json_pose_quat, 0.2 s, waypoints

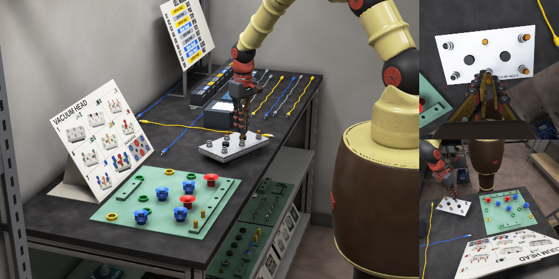R 440 -530 116, 0 0 -100, -75 -66 0, 9. Camera 510 1630 1006, 2 -92 -40, -100 -2 -1
{"arm": {"position": [0.440, -0.530, 0.116], "rotation": [0.001, 0.911, -0.413, -0.001], "gripper": 0.009}}

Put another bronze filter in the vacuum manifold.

{"arm": {"position": [0.440, -0.530, 0.108], "rotation": [-0.001, 0.911, -0.413, -0.002], "gripper": 0.000}}
